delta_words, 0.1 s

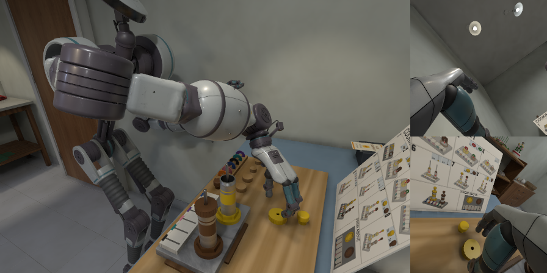R 191 464 554, 0 100 0, 36 0 -93, 68, tips 21 14 153, 34 102 155, 9 102 155. L 144 294 1070, 87 2 -50, 3 100 8, 119, tips 21 14 152, 30 -130 154, 6 -130 154. Base. Camera 543, -2 40 92, 100 5 0

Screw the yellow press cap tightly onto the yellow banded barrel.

R down 10 near 2 open 1t500500500i500500500m500500500 L right 0t500500500i500500500m500500500 B500500500
